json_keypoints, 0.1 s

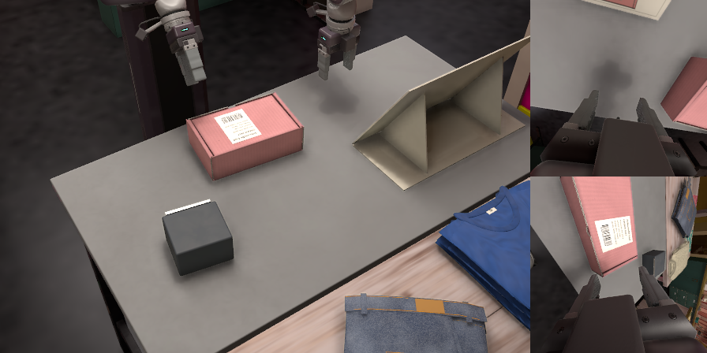R 397 -96 178, 64 -1 -77, 77 -1 64, 71. L 460 262 122, -1 -1 -100, 11 -99 1, 70. Base. Camera 1527 -491 1029, -63 32 -71, 47 89 -1
{"right": {"points": [320.0, -95.5, 269.6, 362.5, -95.7, 148.6, 431.8, -97.0, 206.9]}, "left": {"points": [461.0, 263.2, 241.9, 465.3, 217.6, 122.2, 455.4, 306.9, 121.6]}, "base": [0.0, 0.0, 0.000]}

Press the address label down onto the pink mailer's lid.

{"done": true}
